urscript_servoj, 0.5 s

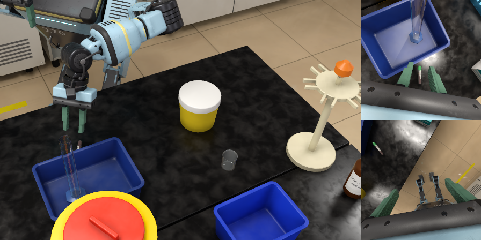R joints 166 2 -84 66 -53 112 -106, 431 25 348, 0 0 -100, 0 -100 0, 110. L joints -14 139 53 91 104 -68 -132, 630 290 164, 40 3 -92, 9 -100 1, 36. Torso joints 298. Camera 1399 789 1101, -68 -16 -71, -28 96 5
servoj([2.8893, 0.0422, -1.4594, 1.1557, -0.9219, 1.9484, -1.8567]) # right
rq_move(0) # right
servoj([-0.2378, 2.4188, 0.9331, 1.5920, 1.8074, -1.1846, -2.3082]) # left
rq_move(172) # left
set_torso([0.298])

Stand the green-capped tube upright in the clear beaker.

servoj([-0.4215, 2.4474, 0.9621, 1.5969, 1.9219, -1.2970, -2.1365]) # left
